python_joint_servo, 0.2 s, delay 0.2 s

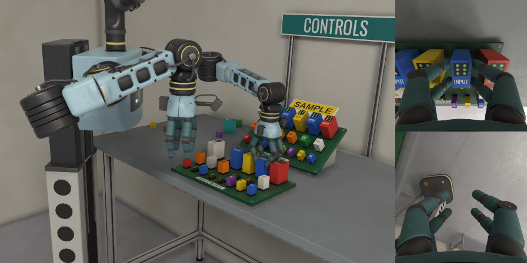R joints 100 102 -76 132 105 -110 128, 297 -385 222, 0 0 -100, -10 -99 0, 36, tips 18 -26 131, 19 26 131, -19 26 131, -19 -26 131. L joints 93 -2 -104 53 -79 81 10, 539 -30 75, -1 0 -100, 72 -70 -1, 28, tips 18 22 129, 19 -22 130, -19 -22 130, -19 23 130. Torso joints 706. Base. Camera 379 -1309 541, -5 96 -28, 100 6 2
right.servo_j([1.753, 1.777, -1.326, 2.295, 1.830, -1.911, 2.233])
right.gripper.move(0.036)
right.move_thumb(0.018, -0.026, 0.131)
right.move_index(0.019, 0.026, 0.131)
right.move_middle(-0.019, 0.026, 0.131)
right.move_ring(-0.019, -0.026, 0.131)
left.servo_j([1.619, -0.035, -1.813, 0.933, -1.375, 1.413, 0.173])
left.gripper.move(0.028)
left.move_thumb(0.018, 0.022, 0.129)
left.move_index(0.019, -0.022, 0.130)
left.move_middle(-0.019, -0.022, 0.130)
left.move_ring(-0.019, 0.023, 0.130)
torso.move(0.706)
base.move(0.000, 0.000, 0.000)

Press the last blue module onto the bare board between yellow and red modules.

right.servo_j([1.756, 1.782, -1.323, 2.302, 1.834, -1.914, 2.235])
left.servo_j([1.680, 0.050, -1.795, 1.061, -1.355, 1.440, 0.242])
left.gripper.move(0.029)
left.move_ring(-0.019, 0.022, 0.130)
